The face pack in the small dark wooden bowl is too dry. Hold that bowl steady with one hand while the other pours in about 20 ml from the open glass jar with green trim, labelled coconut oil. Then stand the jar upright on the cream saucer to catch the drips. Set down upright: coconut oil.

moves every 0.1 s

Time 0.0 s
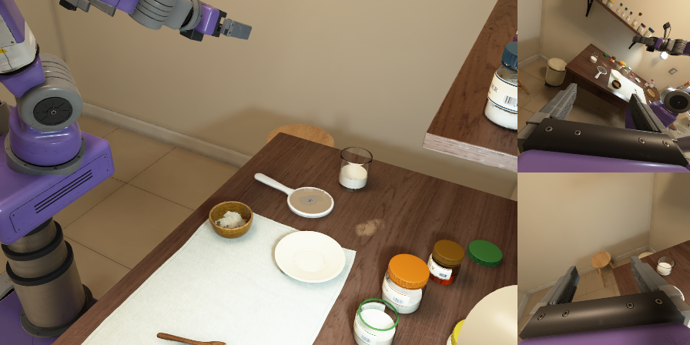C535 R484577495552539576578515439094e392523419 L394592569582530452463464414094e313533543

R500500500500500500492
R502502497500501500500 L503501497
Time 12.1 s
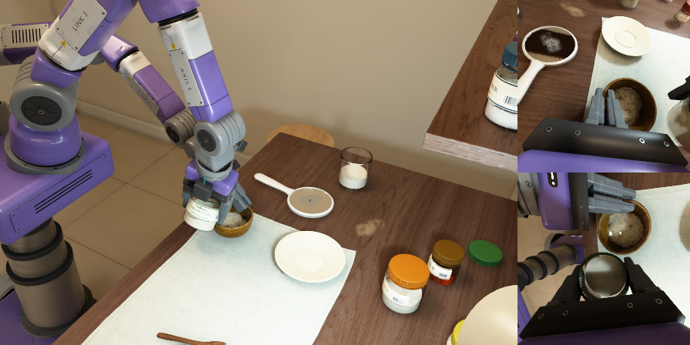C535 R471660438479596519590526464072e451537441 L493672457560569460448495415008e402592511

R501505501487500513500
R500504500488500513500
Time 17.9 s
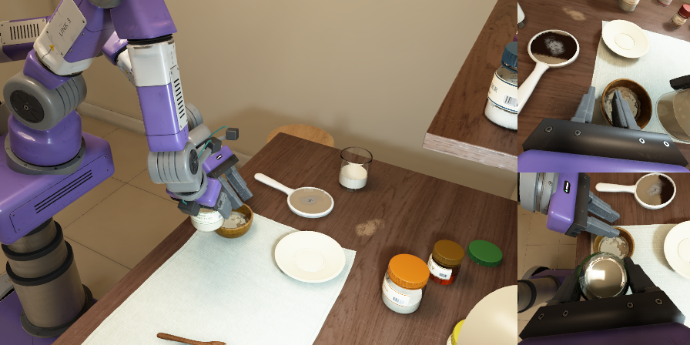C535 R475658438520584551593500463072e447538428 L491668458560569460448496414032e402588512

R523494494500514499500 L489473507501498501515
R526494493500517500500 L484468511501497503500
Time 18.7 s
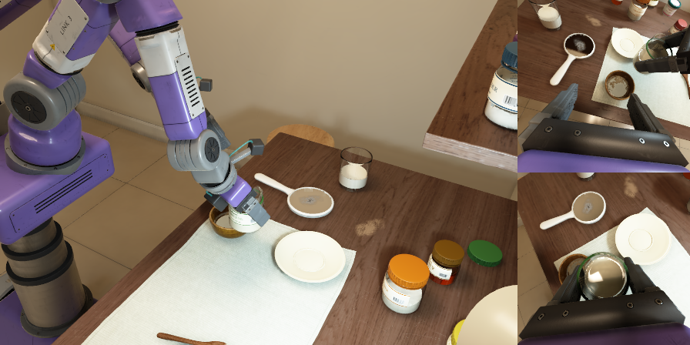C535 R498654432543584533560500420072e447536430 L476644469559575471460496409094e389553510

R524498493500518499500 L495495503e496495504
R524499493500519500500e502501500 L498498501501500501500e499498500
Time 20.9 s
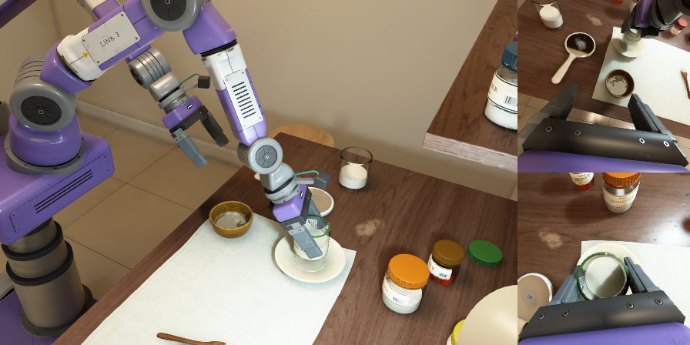C535 R531666421553584488477500403072e465552446 L475644470559576471460496408094e388551511

R500510500e507510510
R499512500e508512511
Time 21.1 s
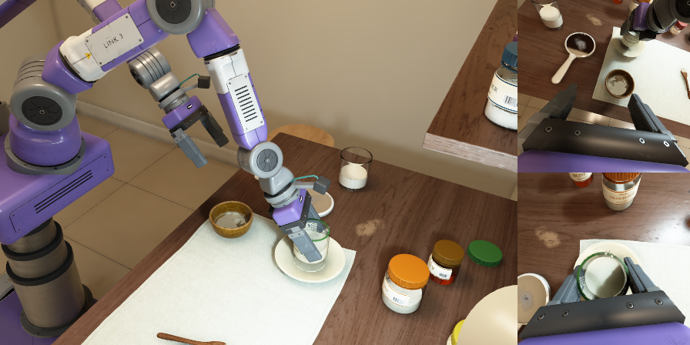C535 R531668421553584488477500403072e466554447 L475644470559576471460496408094e388551511

R500510501e506510507 L500500501
R500507499e504507503
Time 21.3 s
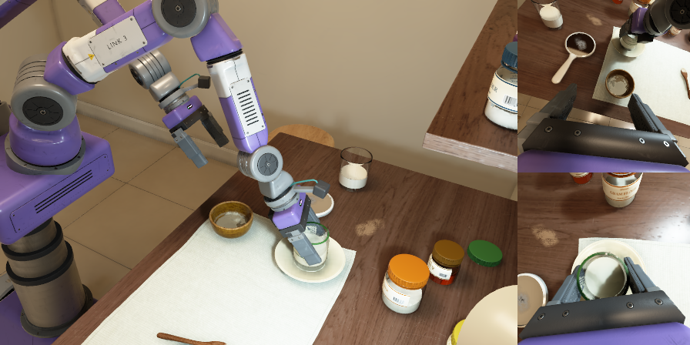C535 R531671422553584488477500403072e468556449 L475644470559576471460496408094e388552511

R499505499e503505501
R499504500e502504501
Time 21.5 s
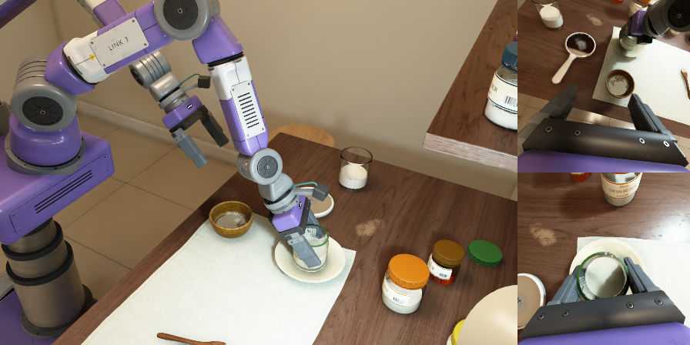C535 R531672421553584488477500403072e468557449 L475644470559576471460496408094e388552511

Re502503501
R500501500
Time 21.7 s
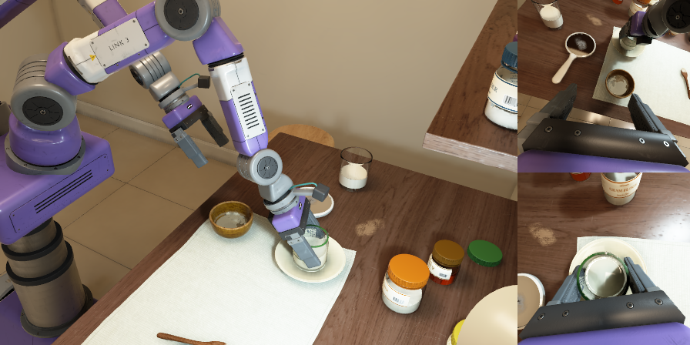C535 R531672421553584488477500403072e469558450 L475644470559576471460496408094e388552511

hold
hold
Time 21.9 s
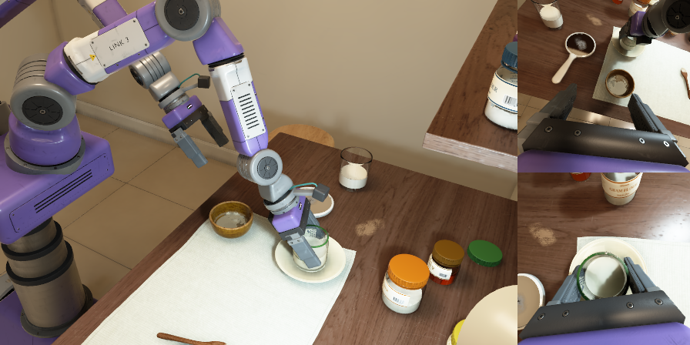C535 R531672421553584488477500403072e469558450 L475644470559576471460496408094e388551511

hold
R500501500500500500522
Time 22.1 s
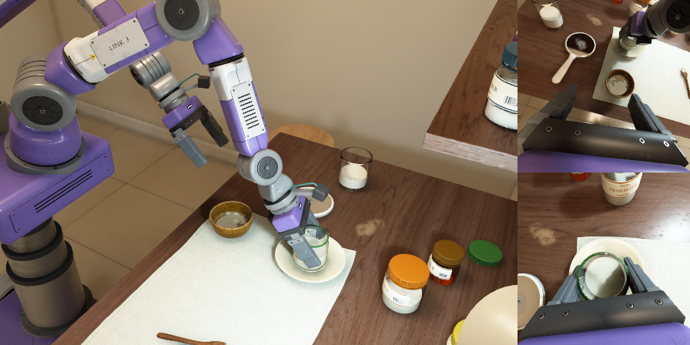C535 R531672421553584488477500403072e469558450 L475644470559576471460496408094e388551511

hold
hold
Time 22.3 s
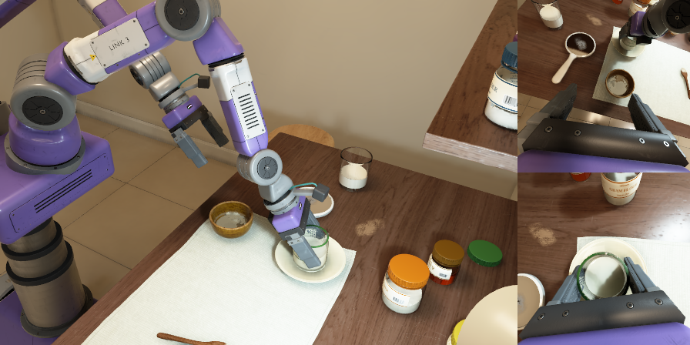C535 R531672421553584488477500403072e469558450 L475644470559576471460496408094e388551511

hold
hold
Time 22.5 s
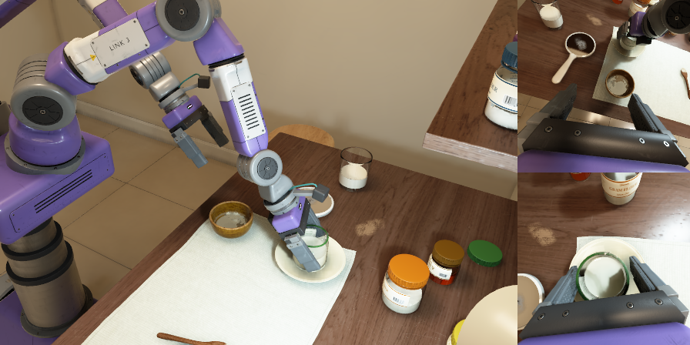C535 R531672421553584488477500403094e469558450 L475644470559576471460496408094e388551511

hold
R499498501
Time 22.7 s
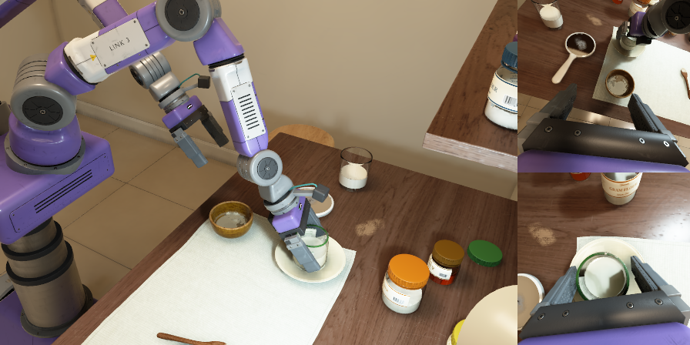C535 R531672421553584488477500403094e469558450 L475644470559576471460496408094e388551511

R495488501
R490476502
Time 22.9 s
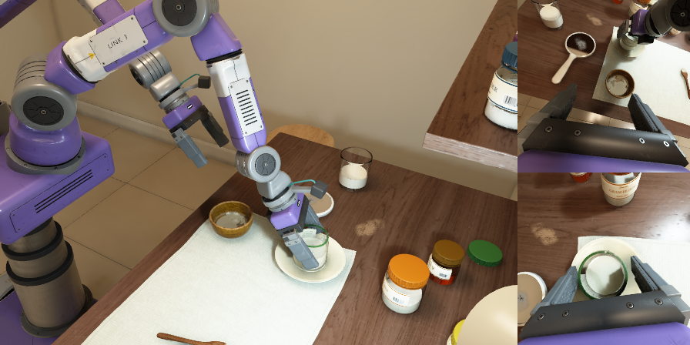C535 R529669422553584488477500403094e468556450 L475644470559576471460496408094e388551511

R487464503
R485457503
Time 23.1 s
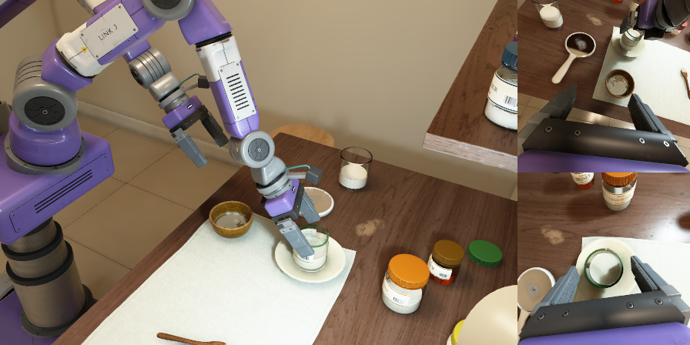C535 R526660422553584488477500403094e463549449 L475644470559576471460496408094e388551511

R485455504
R485456503
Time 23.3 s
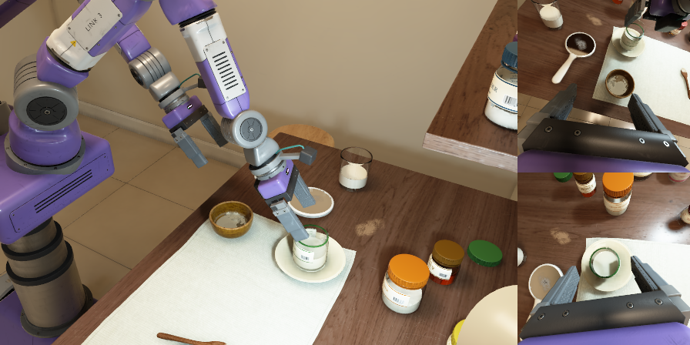C535 R523650423553584488477500403094e456541448 L475644470559576471460496408094e388551511

R488463503
R492473502
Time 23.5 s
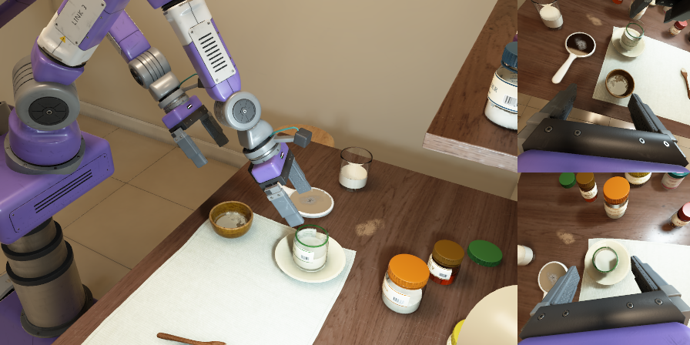C535 R520643424553584488477500403094e449534446 L475644470559576471460496408094e388551511

R495485501
R498492500
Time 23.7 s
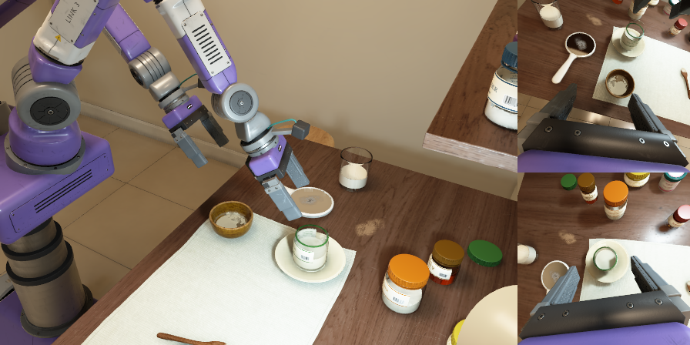C535 R519640424553584488477500403094e445532444 L475644470559576471460496408094e388551511

hold
hold
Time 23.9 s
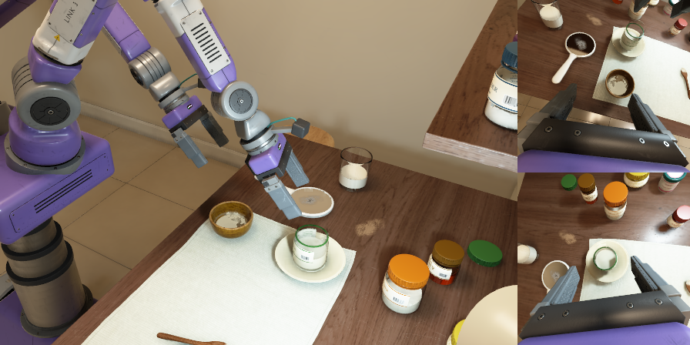C535 R519640424553584488477500403094e444531444 L475644470559576471460496408094e388551511

hold
hold
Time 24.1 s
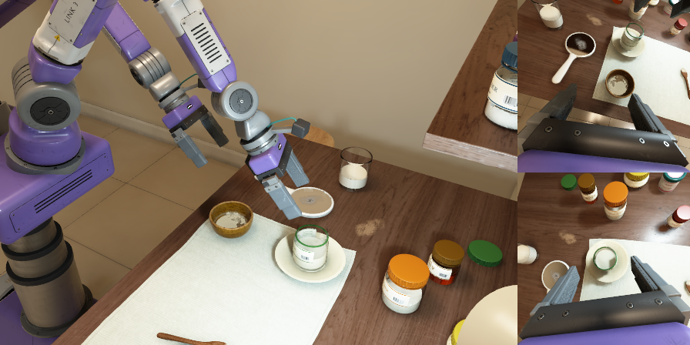C535 R519640424553584488477500403094e444531444 L475644470559576471460496408094e388551511

hold
hold
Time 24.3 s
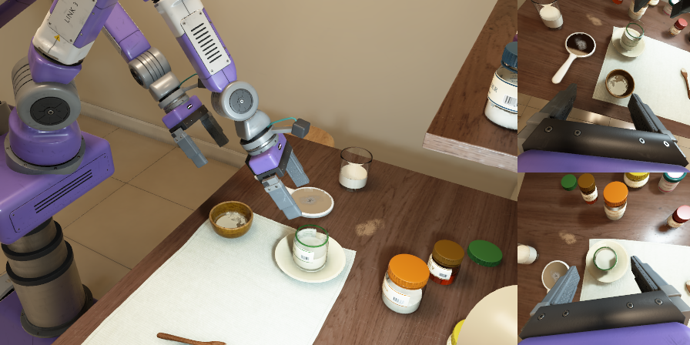C535 R519640424553584488477500403094e444531444 L475644470559576471460496408094e388551511

hold
hold
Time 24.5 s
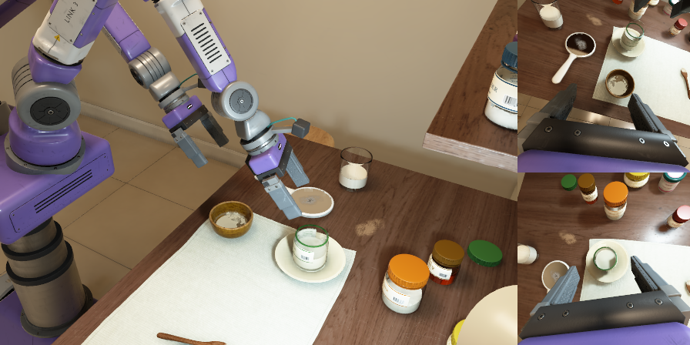C535 R520640424553584488477500403094e444531444 L475644470559576471460496408094e388551511

hold
hold
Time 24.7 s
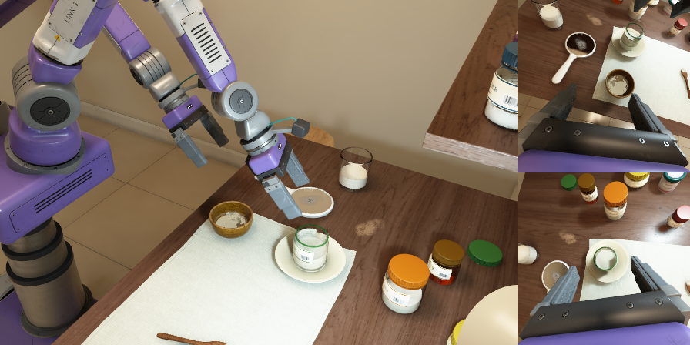C535 R519640424553584488477500403094e444531444 L475644470559576471460496408094e388551511

hold
hold
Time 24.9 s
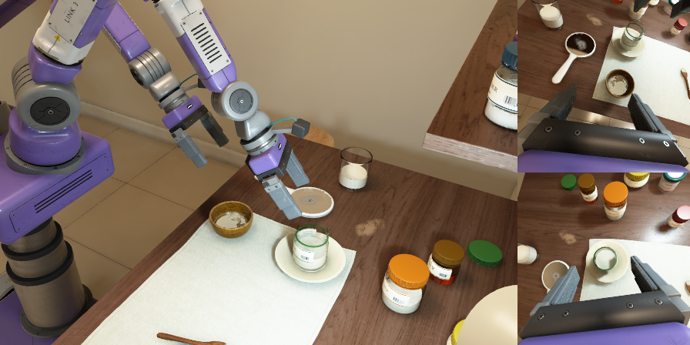C535 R520640424553584488477500403094e444531444 L475644470559576471460496408094e388551511

hold
hold
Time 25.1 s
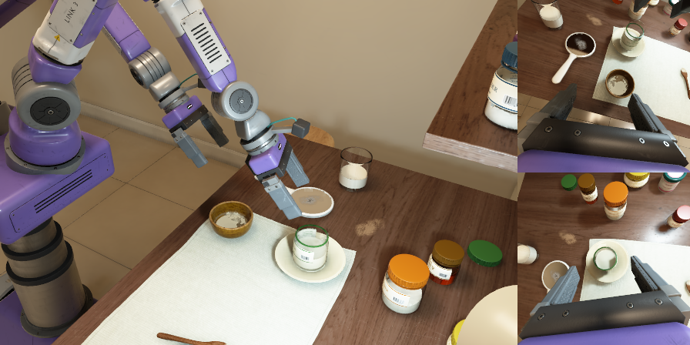C535 R519640424553584488477500403094e444531444 L475644470559576471460496408094e388551511

done
